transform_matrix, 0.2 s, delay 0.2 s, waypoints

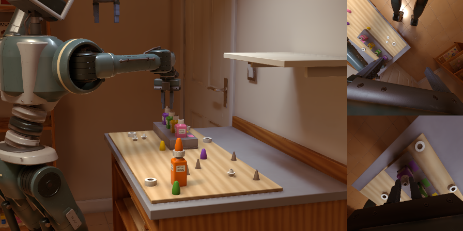R 601 -112 990, 1 0 -100, 47 -88 0, 23. L 411 60 1359, 0 0 -100, 0 100 0, 110. Base. Camera -931 -1433 1320, 75 63 -18, 64 -77 0
right matrix: 0.883 0.470 0.010 0.601 0.470 -0.883 0.004 -0.112 0.011 0.001 -1.000 0.990; gripper: 0.023
left matrix: -1.000 0.000 0.001 0.411 0.000 1.000 -0.001 0.060 -0.001 -0.001 -1.000 1.359; gripper: 0.110
base: 0.000 0.000 0.000

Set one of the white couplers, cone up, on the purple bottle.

right matrix: 0.886 0.463 0.005 0.602 0.463 -0.886 0.000 -0.112 0.005 0.002 -1.000 0.988; gripper: 0.036
left matrix: -1.000 0.001 0.000 0.411 0.001 1.000 -0.001 0.060 0.000 -0.001 -1.000 1.359
